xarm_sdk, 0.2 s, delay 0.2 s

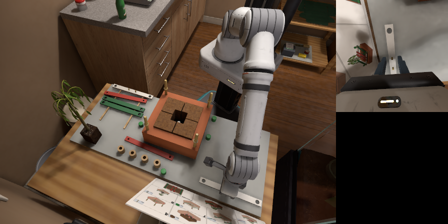R 585 392 54, -1 0 -100, -92 -40 0, 32. Camera 857 387 797, -39 -42 -82, -72 70 -1
arm.set_servo_cartesian([584.6, 391.7, 53.9, 179.7, 0.3, -66.4])
arm.set_gripper_position(248)

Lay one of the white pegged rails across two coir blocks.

arm.set_servo_cartesian([584.8, 391.7, 27.1, 179.8, 0.3, -66.4])
